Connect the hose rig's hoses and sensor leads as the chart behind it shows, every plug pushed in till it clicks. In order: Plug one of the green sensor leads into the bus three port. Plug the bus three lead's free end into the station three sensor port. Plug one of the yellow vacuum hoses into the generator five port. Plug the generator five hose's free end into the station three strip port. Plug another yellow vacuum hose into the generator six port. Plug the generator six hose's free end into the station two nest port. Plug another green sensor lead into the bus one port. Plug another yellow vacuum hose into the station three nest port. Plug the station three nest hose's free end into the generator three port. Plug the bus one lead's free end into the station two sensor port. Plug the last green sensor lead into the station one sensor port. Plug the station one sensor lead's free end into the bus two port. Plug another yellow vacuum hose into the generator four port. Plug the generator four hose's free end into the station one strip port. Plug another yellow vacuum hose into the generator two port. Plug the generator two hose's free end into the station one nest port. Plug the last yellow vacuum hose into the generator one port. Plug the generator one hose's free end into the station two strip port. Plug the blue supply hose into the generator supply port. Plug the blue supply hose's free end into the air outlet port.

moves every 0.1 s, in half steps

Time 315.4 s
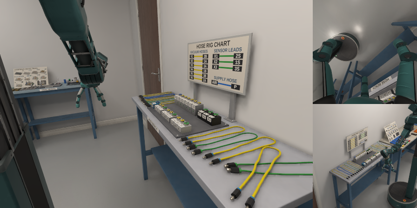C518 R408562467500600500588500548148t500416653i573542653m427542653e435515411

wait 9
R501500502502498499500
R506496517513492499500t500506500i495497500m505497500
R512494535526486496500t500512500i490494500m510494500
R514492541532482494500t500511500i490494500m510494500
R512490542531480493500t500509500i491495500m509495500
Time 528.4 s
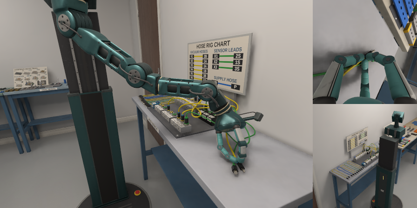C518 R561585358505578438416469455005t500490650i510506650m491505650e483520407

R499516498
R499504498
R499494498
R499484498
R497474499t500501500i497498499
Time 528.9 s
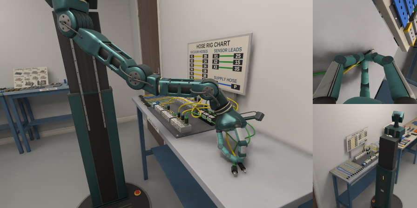C518 R561584357504579439416469455002t500489650i507504649m492504650e482522407

R498466501t500502499i497498499m503498498
R498460501t500503499i496497498m504498498
R500454500t500504498i495497497m505497497
R500464500t500497503i503502503m497502503
R500482500t500496502i503502502m497502502
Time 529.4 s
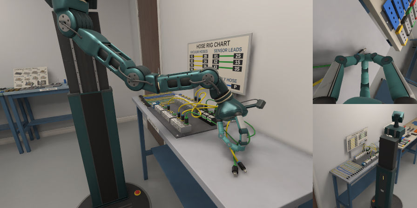C518 R560573357504579439416469455001t500490650i507504650m493504650e481523407

Rt500503499i495497498m505497498
Rt500501501i500500501m500500501
Rt500502499i498499499m502499499
Rt500507497i491495495m509495495
Rt500501500i499500500m501499500
Rt500504498i494497497m506496497
Rt500503498i496497497m505497497
Rt500498500i501500499m499500499
Rt500493501i507504501m493504501
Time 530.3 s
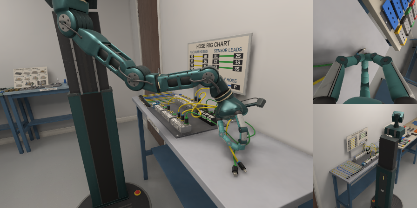C518 R560573357504579439416469455000t500491651i507504651m493504651e481523407

Rt500492502i508505502m492505502
hold
hold
R499500510t500499500
R497500525
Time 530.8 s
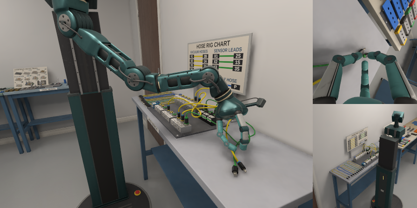C518 R560573358504579439416469455017t500483653i515509652m485508653e481523408

R496502535
R496502535
R497500525
hold
hold
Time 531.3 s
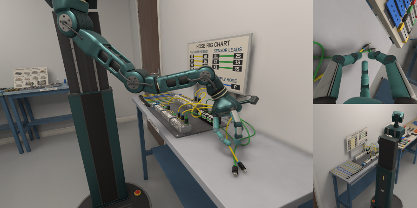C518 R560573365504579439416469455018t500483652i515509652m485509653e480526412

hold
hold
R495500484500492500500t500497500i503502500m497502500
R490502466503484501500t500493500i506504500m494504500
R487502456506478501500
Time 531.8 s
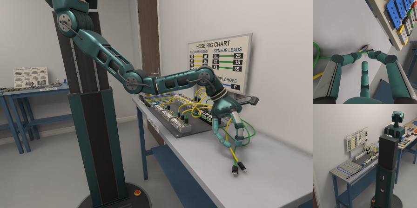C518 R559573362507579440419469450024t500480652i517510652m483510653e478527409

R488502454506474501500
R486502452506470501500
R485502450507468503500
R488500454508470502500
R487502456507472500500
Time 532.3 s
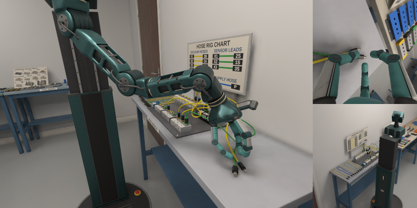C518 R556574350521583448436472429032t500476652i521512652m479512653e475526399

R487506456506478501500
R488512458504484502500
R492528472503490501500
R496542486
R500542496
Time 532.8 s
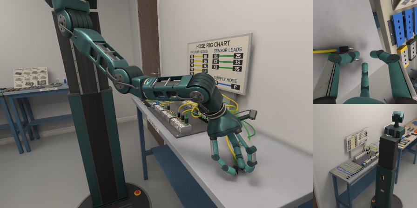C518 R553579341527585454446474420032t500476652i521512652m479512653e474521391

R500530500
R499516506
R496506512
R496502517
R497502518
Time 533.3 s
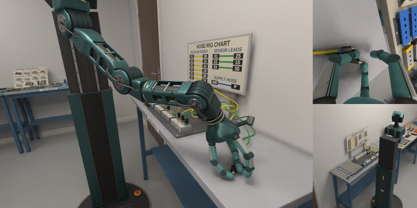C518 R553584343527585454446474420031t500476652i521512652m479512653e474523393

R499502517
R500502519
R500502519t500498501
R502502518
R508502514
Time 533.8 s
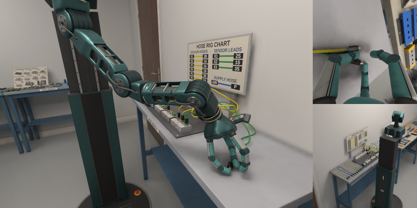C518 R553584348527585454446474420031t500477652i521512652m479512652e472526396

R514502510
R518502506
R520502502t500497501m499501500
R521502499
R521502499
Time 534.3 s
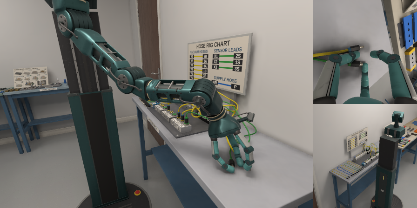C518 R557584349527585454446474420031t500477652i521512652m479512652e476522395

Rt500497501
R504500500t500501501i498499500m502499500
R502486503t500504500i496498500m504498500
R504472507t500505500
R508466516497504499500t500505500i496498500m504498500
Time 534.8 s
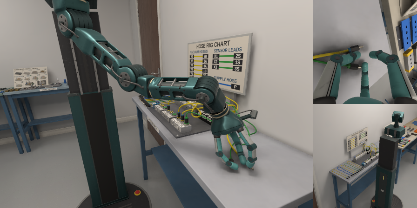C518 R559581350527585454446474420025t500480653i518511652m481511652e478521396

R511472526497510499500t500503499i497498499m503498499
R512480530496516500500t500508496i489494495m511494495
R512486528494522499500t500501500i499499500m501499500
R512490528493526497500t500505498i494497497m506497497
R514490529493528497500t500496502i504502502m497502502
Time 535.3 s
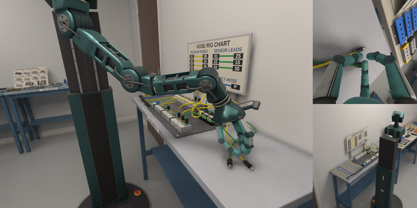C518 R562576356521583448435472429012t500485651i512507651m488507651e479523403

R515490531493528497500i503502502
R515490531492526498500t500496502
R514492529493522497500m498501501
R511492526494518499500
R507494515497512499500
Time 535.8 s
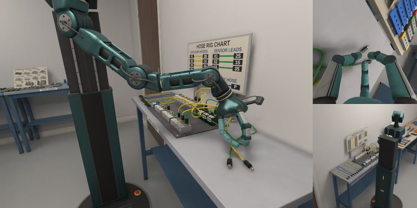C518 R565573364509579439420469449018t500482653i515508652m485508652e483522410

R501498506
hold
hold
R498516489500494500500
R498532478500486500500
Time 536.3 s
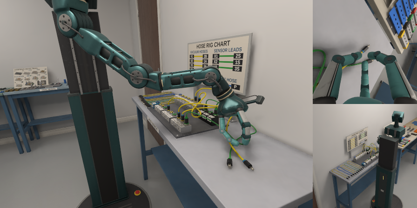C518 R566574364508579439419469450018t500482653i515508652m485509652e484522410

R497540473500482500500
R499540475500484500500
R498540482500488500500
R499536491
R500530496
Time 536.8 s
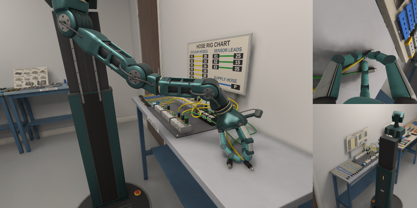C518 R566584359516578440426469441017t500484652i515508652m485509652e483520406

R496528498
Rt500500501i498499500m501500501
Rt500501501i496498500m502499501
Rt500501502
R493522500502500503500t500500502i496497500m501499502
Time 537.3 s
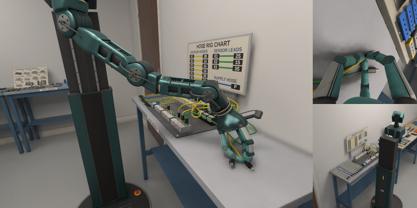C518 R566585359517578439426470441009t500489651i513508653m489506651e484519406

Ri499499500m498501502
Rt500503499i491495495m505497497
R493522497i490494495m506497497
R493512497
R494500499t500503499
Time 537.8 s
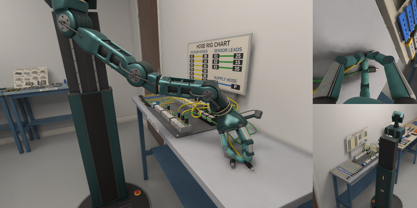C518 R566585359517578439426469440007t500490651i512507653m490506651e484519406

R494490499
R494480499
R496472500
R498462501
R500456500t500504498m506497497
